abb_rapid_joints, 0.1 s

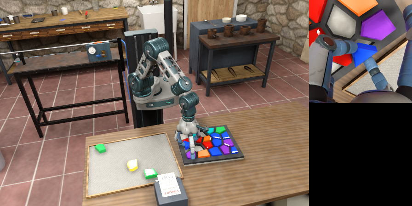R joints 25 -53 26 113 0 41 121, 529 105 863, 0 0 -100, -5 -100 0, 23, tips 0 -20 156, 97 0 156, 0 21 156, -97 0 156. Torso joints 585. Base. Camera 1409 -202 1729, -82 14 -55, 20 98 -5
MoveAbsJ [24.7,-53.4,26.0,112.7,0.1,41.3,121.4], vmax, fine, tool0;
g_MoveTo 22.8;
Set_thumb [0.0,-20.4,155.8];
Set_index [97.0,0.0,155.5];
Set_middle [0.0,21.4,156.4];
Set_ring [-96.9,0.0,155.6];
Set_torso [584.8];
Set_base [0.0,0.0,0.0];

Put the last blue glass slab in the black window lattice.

MoveAbsJ [24.5,-53.2,27.2,112.9,0.1,39.9,121.9], vmax, fine, tool0;
g_MoveTo 8.1;
Set_thumb [0.0,-2.7,146.2];
Set_index [97.1,0.0,155.5];
Set_middle [0.0,-7.2,139.2];
Set_base [0.1,0.0,0.0];
